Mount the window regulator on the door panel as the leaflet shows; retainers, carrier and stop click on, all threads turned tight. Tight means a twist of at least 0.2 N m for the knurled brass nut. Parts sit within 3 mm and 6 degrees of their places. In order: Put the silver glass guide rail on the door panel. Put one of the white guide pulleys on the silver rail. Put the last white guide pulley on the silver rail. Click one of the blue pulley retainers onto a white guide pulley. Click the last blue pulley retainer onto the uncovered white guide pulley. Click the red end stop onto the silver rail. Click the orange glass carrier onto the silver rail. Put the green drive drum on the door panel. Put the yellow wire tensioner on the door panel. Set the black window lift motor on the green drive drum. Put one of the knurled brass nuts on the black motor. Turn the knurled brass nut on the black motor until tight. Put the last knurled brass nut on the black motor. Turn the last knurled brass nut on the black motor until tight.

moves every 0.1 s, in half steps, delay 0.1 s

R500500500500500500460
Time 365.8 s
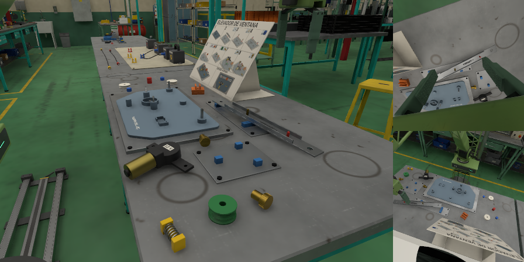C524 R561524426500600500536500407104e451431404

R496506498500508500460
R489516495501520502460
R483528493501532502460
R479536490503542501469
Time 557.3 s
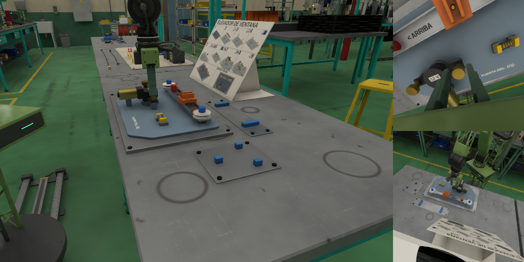C524 R463562446500600500519500402035e395405440

R500500500498416501500
R500500500498416501500
R500500500500418500500
R500500500500418500500
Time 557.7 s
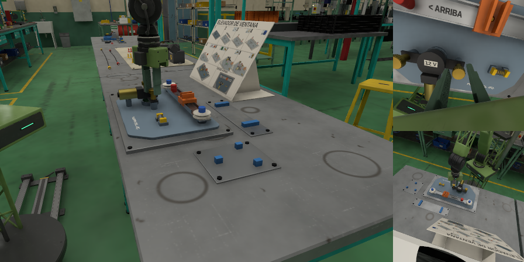C524 R463562446500600500578500438035e395405440

R500500500500418500500
R500500500500418500500
R499500498500418500500
R500500500500418500500
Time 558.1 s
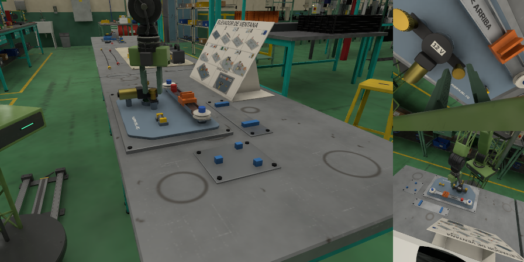C524 R463562446500600500600500495035e395405440

R500500500500418500500
R500500500500418500500
R500500500500418500500
R500500500500418500500
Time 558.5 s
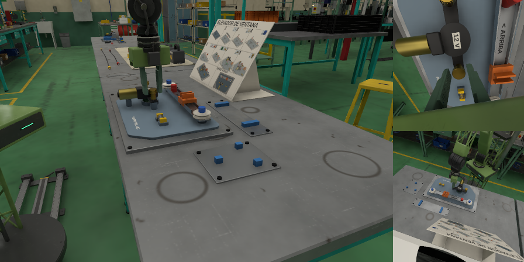C524 R463562446500600500584500554035e395405440

R500500500500418500500
R500500500500418500500
R500500500500416500500
R500500500500426500465
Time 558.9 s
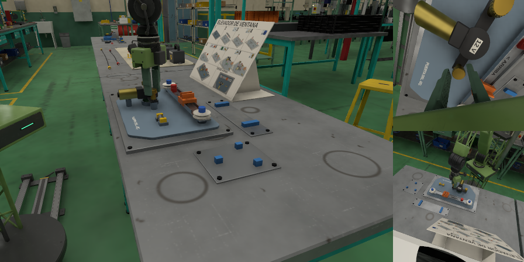C524 R463562446500600500544500590035e395405440

R500500500500456500500
R500500500500494500500
R500500500500540500500
R500500500500572500500
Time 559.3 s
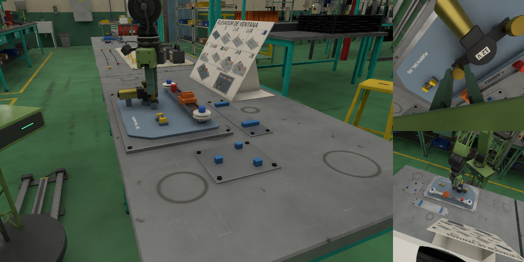C524 R463562446500600500516500599024e395405440

R500500500500582500500
R500500500500582500500
R500500500500582500500
R500500500500584500500
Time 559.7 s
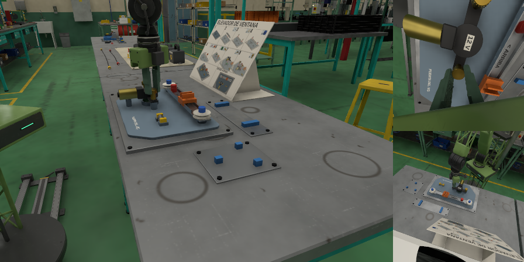C524 R463562446500600500570500572023e395405440

R500500500500584500500
R500500500500582500500
R500498500500582500500
R499498498500584500500
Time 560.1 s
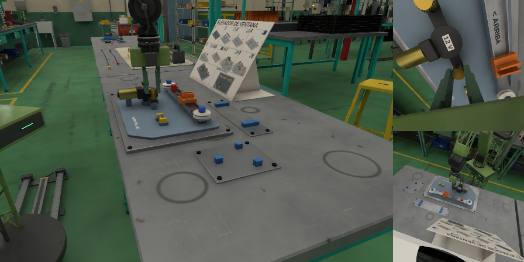C524 R463562446500600500597500525023e395405440

R499498498500584500500
R499498498500582500500
R500498500500582500500
R499498498500584500500
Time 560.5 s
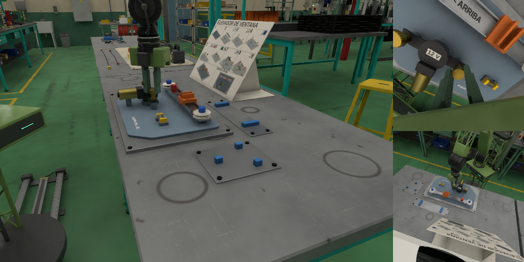C524 R463562446500600500593500463023e395405440

R499498498500584500500
R497498499500582500500
R497498499500582500500
R497498499500584500500
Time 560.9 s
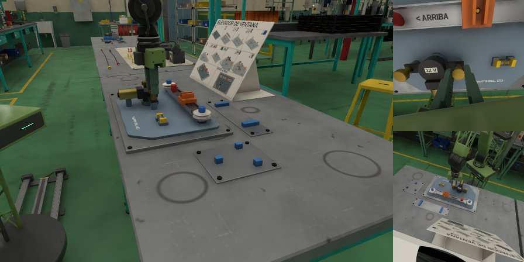C524 R463562446500600500547500412023e395405440

R497498499500584500500
R497498499500582500500
R497498499500582500500
R497498499500584500500
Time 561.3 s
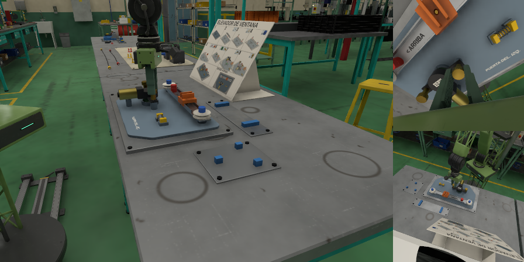C524 R463562446500600500486500401023e395405440

R497498499500584500500
R498498501500580500500
R498498501500580500500
R498498501500580500500
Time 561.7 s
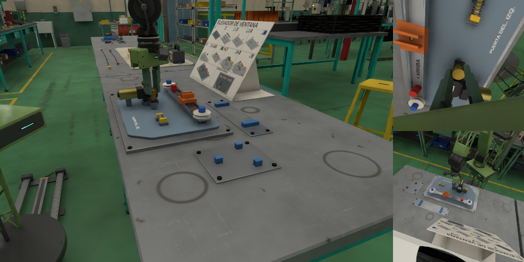C524 R463562446500600500431500428023e395405440

R498498501500578500500
R498498501500578500500
R498498501500580500500
R498498501500580500500
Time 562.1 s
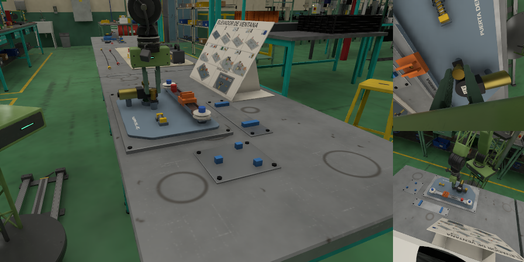C524 R463562446500600500402500479023e395405440

R498498501500578500500
R498498501500578500500
R498498501500580500500
R498498501500580500500
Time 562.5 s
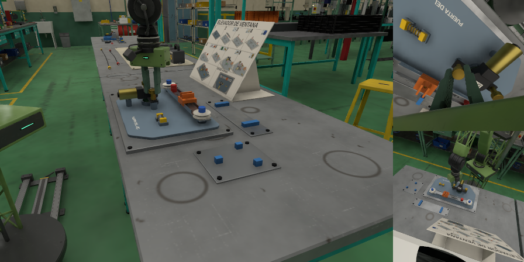C524 R463562446500600500407500538023e395405440

R498498501500580500500
R500498500500580500500
R500498500500580500500
R500498500500578500500
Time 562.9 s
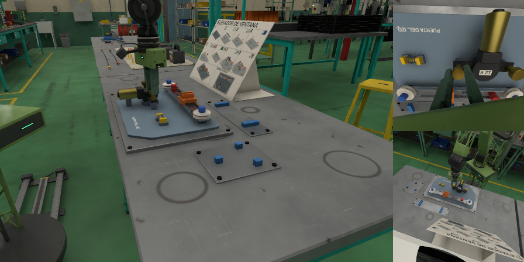C524 R463562446500600500446500584023e395405440

R500498500500554500500
R500498500500522500500
hold
hold
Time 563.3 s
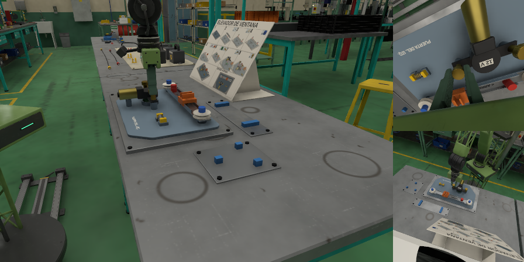C524 R463562446500600500475500597023e395405440

R500498500500498500512
R500498500500490500500
R500498500500462500500
R500500500500434500500
R500500500500420500500
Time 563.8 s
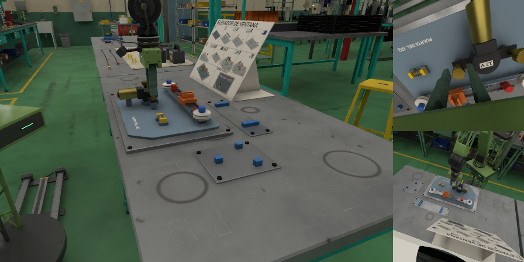C524 R463562446500600500462500593035e395405440

R500500500500418500500
R500500500500418500500
R500500500500418500500
R500500500500418500500
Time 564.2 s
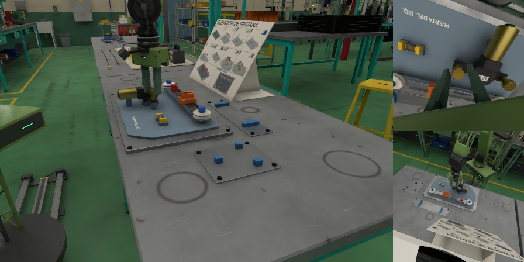C524 R463562446500600500416500554035e395405440

R500500500500418500500
R500500500500418500500
R500500500500418500500
R500500500500418500500
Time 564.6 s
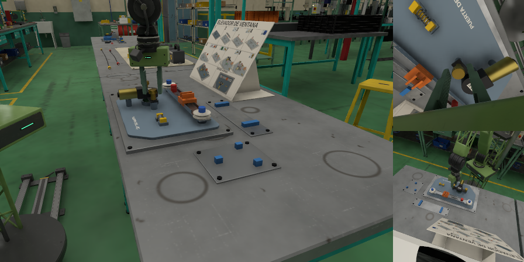C524 R463562446500600500400500503035e395405440

R500500500500416500500
R500500500500416500500
R500500500500418500500
R500500500500418500500
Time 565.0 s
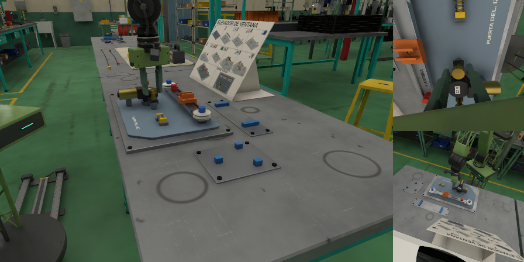C524 R463562446500600500417500444035e395405440

R500500500500418500500
R500500500500418500500
R500500500500418500500
R500500500500418500500
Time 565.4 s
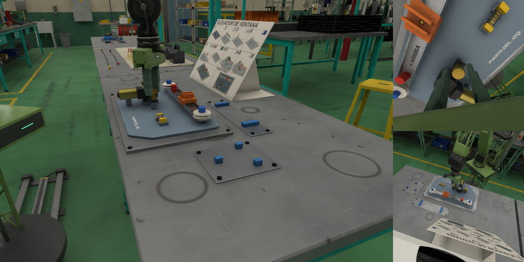C524 R463562446500600500473501404035e395405440

R500500500500418500500
R500500500500418500500
R500500500500418500500
R500500500500418500500
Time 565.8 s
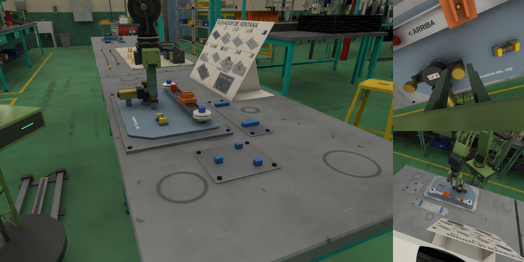C524 R463562446500600501534501406035e395405440

R500500500499416498500
R500500500499416498500
R500500500500418500500
R500500500500418500500
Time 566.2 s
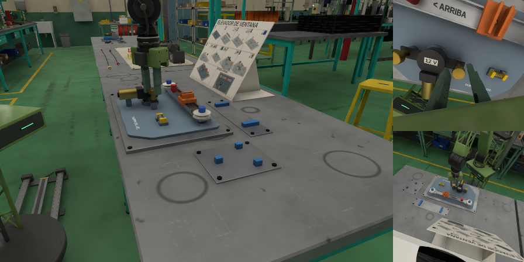C524 R463562446500600500583500444035e395405440

R500500500500418500500
R500498500498418501500
R500500500498418501500
R500500500500418500500
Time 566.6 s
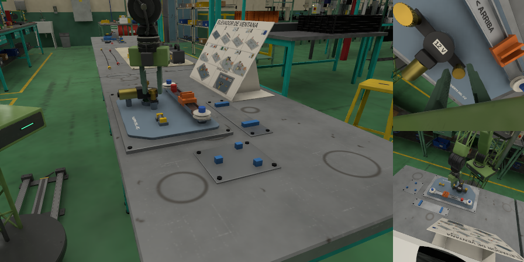C524 R463562446500600500600500503035e395405440

R500500500502418499500
R500500500500418500500
R500500500500418500500
R500500500500418500500
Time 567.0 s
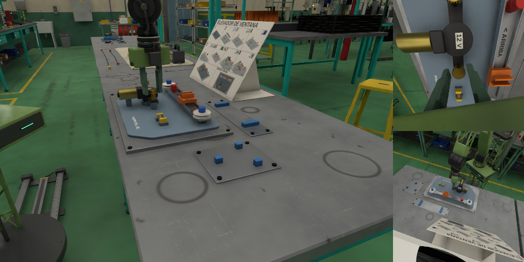C524 R463562446500600500584500554035e395405440

R500500500500418500500
R500500500500418500500
R500500500500426500464
R500500500500456500500
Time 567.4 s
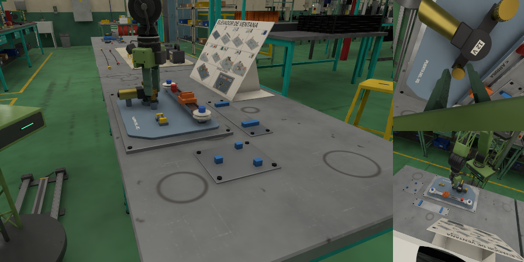C524 R463562446500600500529500596035e395405440

R500500500500494500500
R500500500500538500500
R500500500500570500500
R500500500500582500500
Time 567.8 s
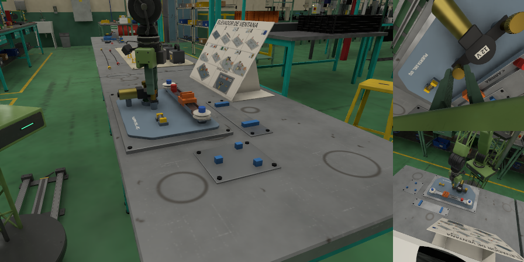C524 R463562446500600500516500599024e395405440

R500500500500584500500
R500500500500584500500
R500500500500584500500
R500500500500582500500
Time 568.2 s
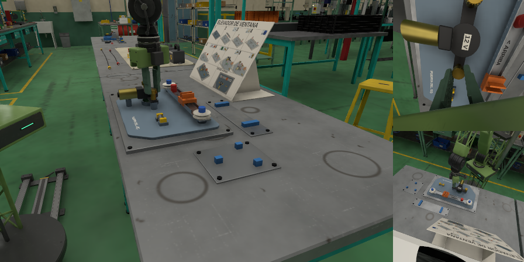C524 R463562446500600500570500572023e395405440

R499500498500582500500
R499500498500584500500
R499500498500584500500
R499500498500582500500
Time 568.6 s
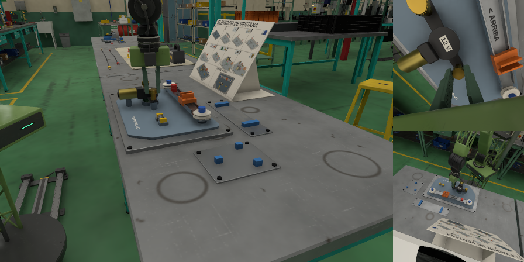C524 R463562446500600500600500509023e395405440

R499500498500582500500
R499500498500584500500
R499500498500584500500
R499500498500582500500
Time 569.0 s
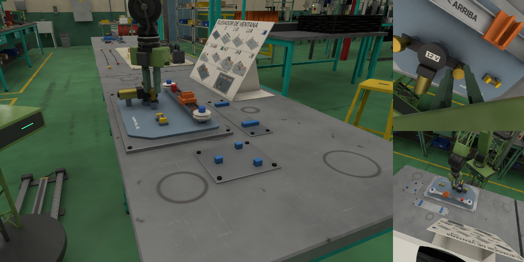C524 R463562446500600500590500456023e395405440

R497500499500582500500
R497500499500584500500
R497500499500584500500
R497500499500582500500
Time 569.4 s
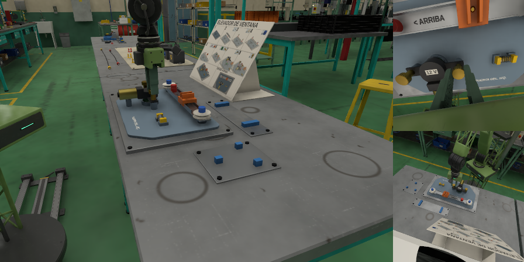C524 R463562446500600500539500408023e395405440

R497500499500582500500
R497500499500584500500
R497498499500584500500
R497498499500582500500
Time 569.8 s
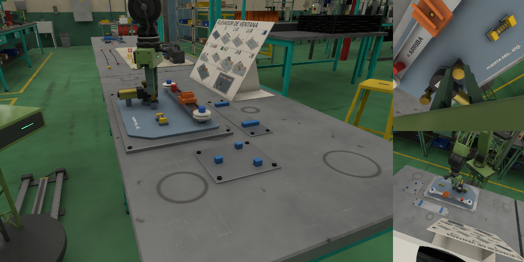C524 R463562446500600500486500401023e395405440

R498498501500580500500
R498498501500580500500
R498498501500580500500
R498498501500580500500
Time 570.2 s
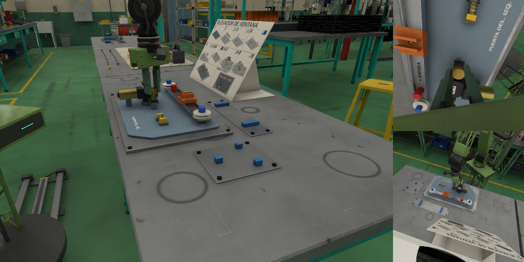C524 R463562446500600500426500433023e395405440

R498498501500578500500
R498498501500578500500
R498498501500580500500
R498498501500580500500
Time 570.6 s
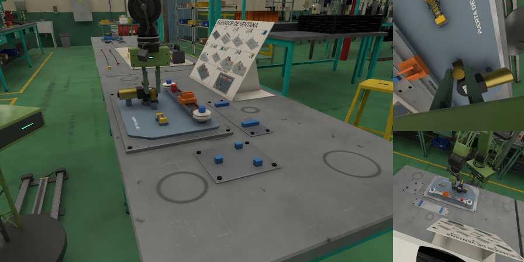C524 R463562446500600500401500486023e395405440

R498498501500578500500
R498498501500578500500
R498498501500580500500
R498498501500580500500
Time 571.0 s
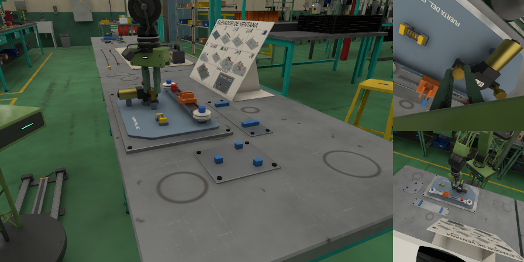C524 R463562446500600500411500545023e395405440

R500498500500578500500
R500498500500580500500
R500498500500580500500
R500498500500554500500
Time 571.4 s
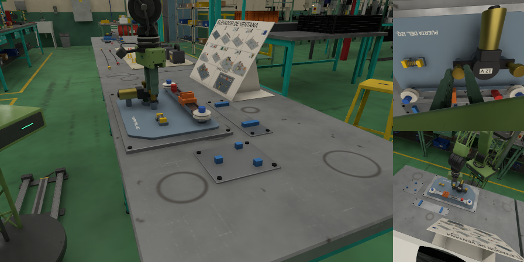C524 R463562446500600500445500584023e395405440

R500498500500522500500
hold
hold
R500498500500498500511
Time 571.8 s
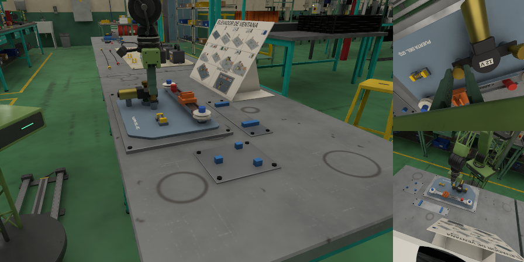C524 R463562446500600500475500597023e395405440

R500498500500490500500
R500498500500462500500
R500500500500434500500
R500500500500420500500
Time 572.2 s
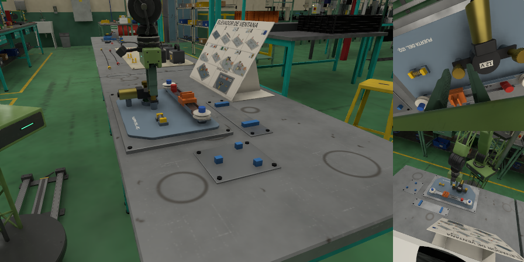C524 R463562446500600500468500595035e395405440

R500500500500418500500
R500500500500418500500
R500500500500418500500
R500500500500418500500
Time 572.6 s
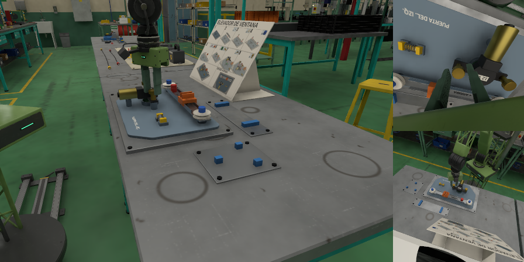C524 R463562446500600500421500561034e395405440

R500500500500418500500
R500500500500418500500
R500500500500418500500
R500500500500418500500
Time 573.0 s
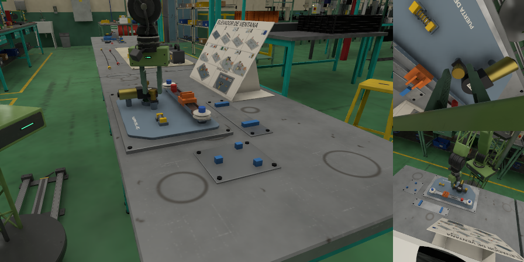C524 R463562446500600500400500503034e395405440

R500500500500418500500
R500500500500418500500
R500500500500418500500
R500500500500418500500
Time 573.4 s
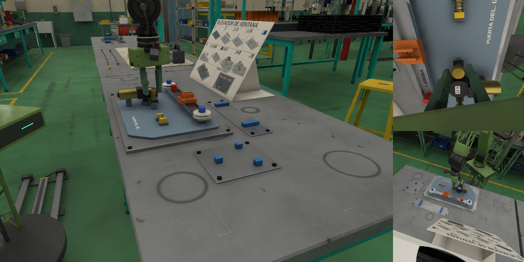C524 R463562446500600500421500438034e395405440

R500500500500416500500
R500500500500416500500
R500500500500418500500
R500500500498426501465
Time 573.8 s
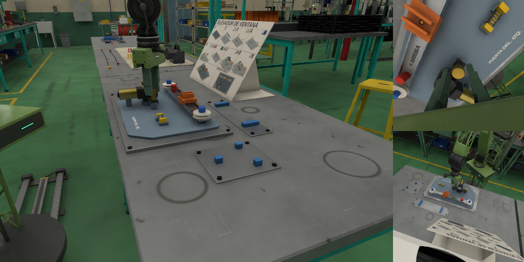C524 R463562446500600500473500404034e395405440

R500500500498454501500
R500500500500490500500
R500500500500534500500
R500500500500566500500
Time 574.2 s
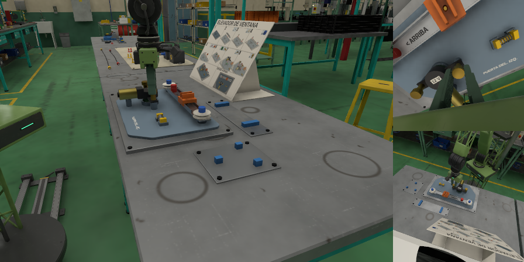C524 R463562446500600500507500400024e395405440

R500500500500580500500
R500500500500582500500
R500500500500582500500
R500500500500582500500
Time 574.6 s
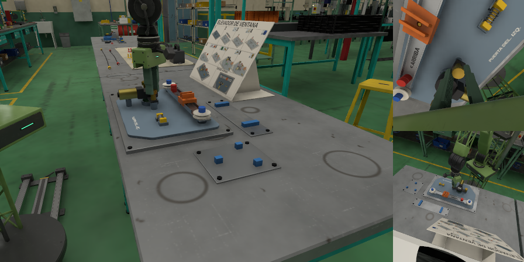C524 R463562446500600500454500411023e395405440

R500500500500582500500
R500500500500580500500
R500500500500580500500
R500500500500582500500
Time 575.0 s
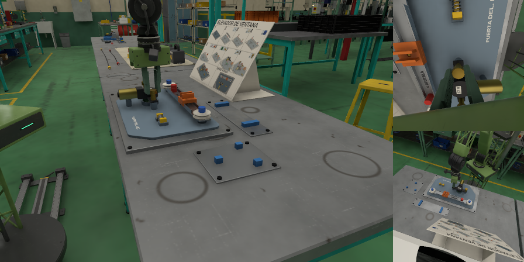C524 R463562446500600500411500454023e395405440

R500500500500582500500
R499498498500582500500
R499498498500582500500
R499498498500582500500
